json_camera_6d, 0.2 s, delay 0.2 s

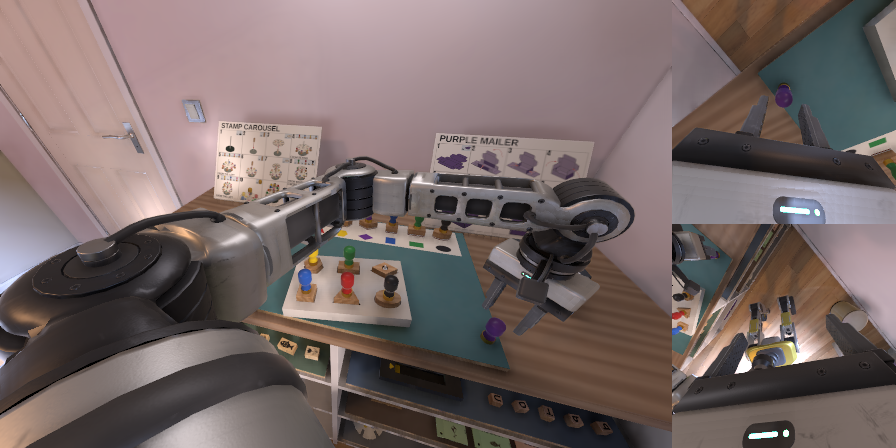R 303 60 -10, 0 82 57, 64 44 -63, 110. L 289 154 383, 0 82 58, -49 -50 71, 43. Base. Head 50 35. Camera 437, 0 -82 -57
{"right": {"position": [0.303, 0.060, -0.010], "rotation": [0.765, -0.370, 0.528, 0.644, 0.439, -0.627], "gripper": 0.110}, "left": {"position": [0.289, 0.154, 0.383], "rotation": [-0.874, 0.279, -0.398, -0.486, -0.505, 0.713], "gripper": 0.043}, "base": [0.000, 0.000, 0.000], "head": [0.871, 0.611]}

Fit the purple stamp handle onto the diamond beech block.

{"right": {"position": [0.303, 0.060, -0.010], "rotation": [0.765, -0.369, 0.528, 0.644, 0.439, -0.627], "gripper": 0.110}, "left": {"position": [0.289, 0.160, 0.387], "rotation": [-0.875, 0.278, -0.397, -0.485, -0.504, 0.715], "gripper": 0.039}, "base": [0.000, 0.000, 0.000], "head": [0.870, 0.611]}
